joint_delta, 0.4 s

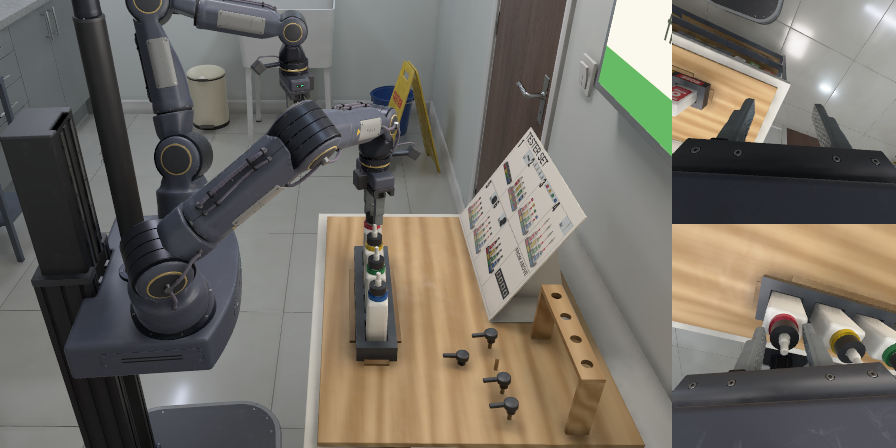R joints -20 56 29 74 -41 73 -136, 481 79 167, 0 0 -100, 25 -97 0, 42. L joints -9 -8 -15 109 -22 78 12, 320 329 294, 0 0 -100, -23 97 0, 67. Torso joints 539. Base. Camera 292 -1119 907, 7 84 -53, 100 -9 0

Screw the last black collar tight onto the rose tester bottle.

R503501505502496502471500 B500500500
